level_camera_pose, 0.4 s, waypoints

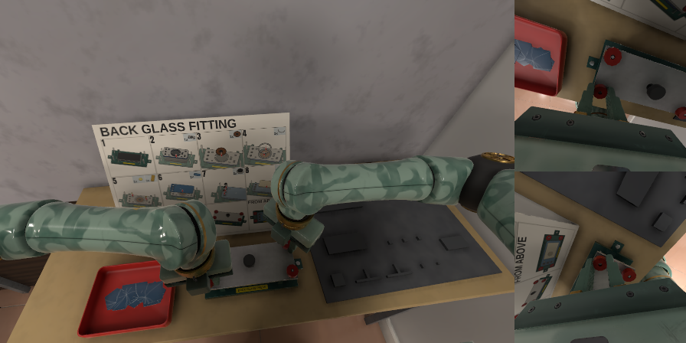R 67 484 210, 0 100 -1, 74 0 -68, 22. L -100 482 130, 0 100 -1, 98 0 19, 22. Base. Head -7 49. Camera 547, 0 75 66, 100 0 0
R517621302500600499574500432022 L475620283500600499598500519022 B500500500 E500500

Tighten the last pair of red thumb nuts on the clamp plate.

R517621303501600499487499401000 L475620282501600499572498431000
